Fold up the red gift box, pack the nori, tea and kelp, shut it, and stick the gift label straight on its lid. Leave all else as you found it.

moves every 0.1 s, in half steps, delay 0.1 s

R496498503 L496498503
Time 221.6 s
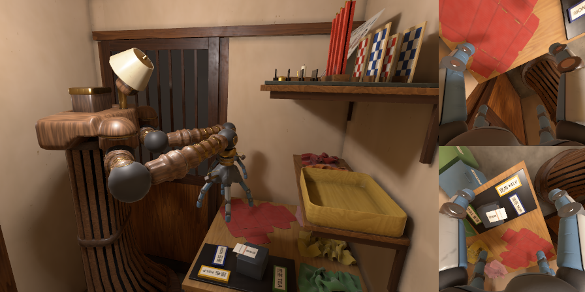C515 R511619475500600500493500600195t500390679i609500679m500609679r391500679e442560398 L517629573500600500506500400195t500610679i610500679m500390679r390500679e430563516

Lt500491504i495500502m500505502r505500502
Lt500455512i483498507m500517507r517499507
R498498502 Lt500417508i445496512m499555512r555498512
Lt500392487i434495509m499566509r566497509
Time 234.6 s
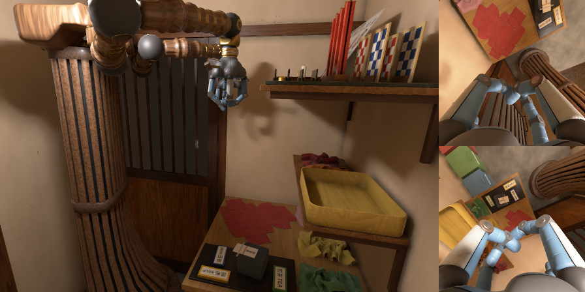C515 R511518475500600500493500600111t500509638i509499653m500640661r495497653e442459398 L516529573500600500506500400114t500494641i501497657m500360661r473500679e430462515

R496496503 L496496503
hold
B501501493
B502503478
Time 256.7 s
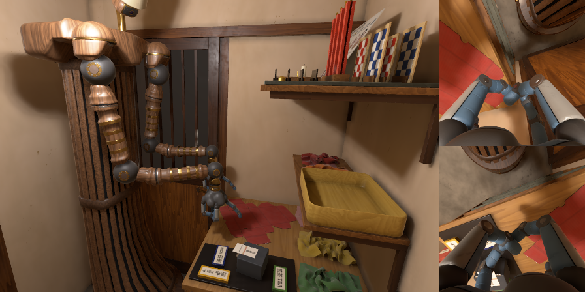C515 R499671522500600500598500518111t500510634i508500649m500640661r492498649e397597504 L497671600505600501402505482113t500493639i500496655m500360661r473500679e392597621

R498538501e503540501 L497538499e502540499
R497536499e503540501 L497536499e502540499
R497538499e503540501 L498538501e502540499
R498538501e503540501 L498536501e503540501
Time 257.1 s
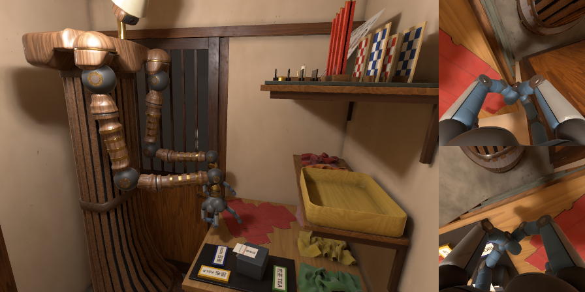C515 R499680522500600500598500518111t500509633i508500649m500640661r492498649e397606504 L497679600505600501402505482114t500494639i500496655m500360661r473500679e392606621

R498528501e504540500 L497528499e503540501
R497512499e503528501 L497514499e502528499
hold
R497500499
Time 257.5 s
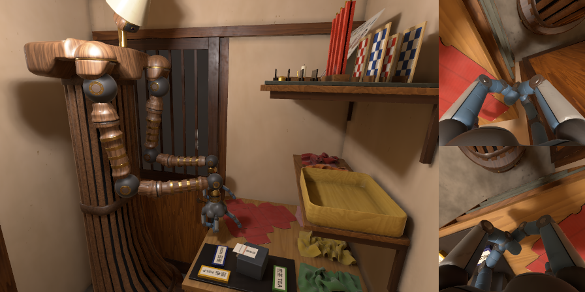C515 R499686523500600500598500518111t500510634i508500649m500640661r492498649e397614504 L497686600505600501402505482114t500494639i500496655m500360661r473500679e391614621

hold
L499500498
hold
R506498499 L503498501499498503500
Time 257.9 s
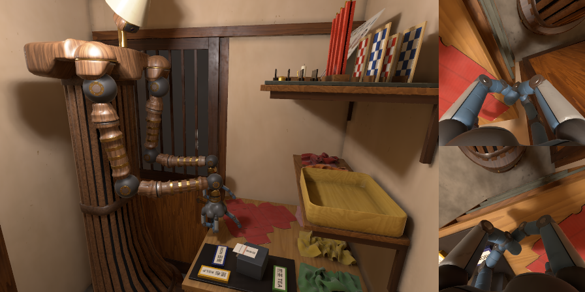C515 R499686523500600500598500518111t500509633i508500648m500640661r492498649e397614504 L497685600505600501402505482114t500494639i500496655m500360661r473500679e392614621

R520496498499500503500 L510494501
R543494498499500505500 L524490502498494508500
R568490497498498508500 L537488504495488515500
R586488495497496511500 L548484506493486520500
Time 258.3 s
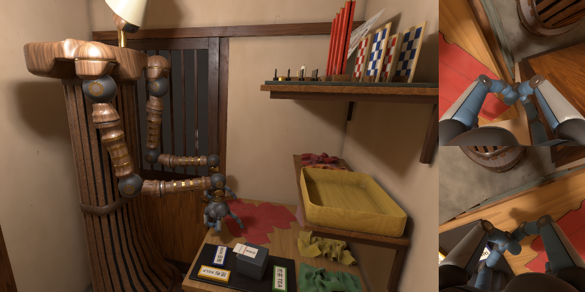C515 R504686522498600500598502518111t500510633i508500648m500640661r492498649e403613505 L500684600502600500402502480114t500493639i499496655m500360661r473500679e396615620

R593486496497496511500 L555482507493484520500
R593486496497496511500 L558482507493484520500
R590486495497496511500 L555482507495484519500
R581490496498496508500 L550486510496486516500
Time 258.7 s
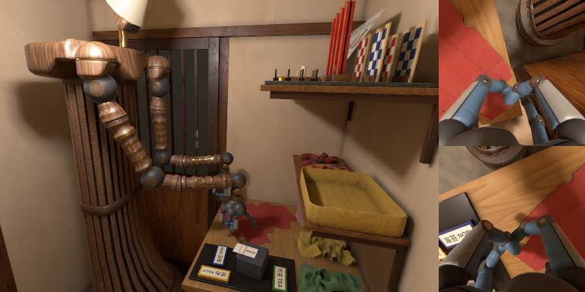C515 R524684521489599497597512521111t500509633i508500648m500640661r492498649e429604509 L511681601487599494406486469113t500493639i499496655m500360661r473500679e416615617

R570500496499498505500 L546498510497490514500
R558510496499498503500 L541508510496494509500
R540520497 L529520510499496505500
R522530498 L517530509
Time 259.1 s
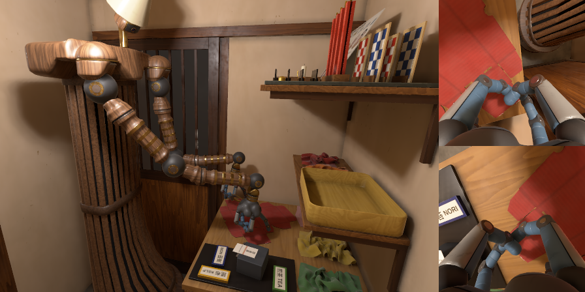C515 R540684520482598496596518523110t500510633i508500648m500640661r492498649e452588511 L522681603477597490411474462114t500494639i499496655m500360661r473500679e433613615

R506530499 L505530504
R499522498 L500524500
R495518499 L497518499
R496514500 L497514499
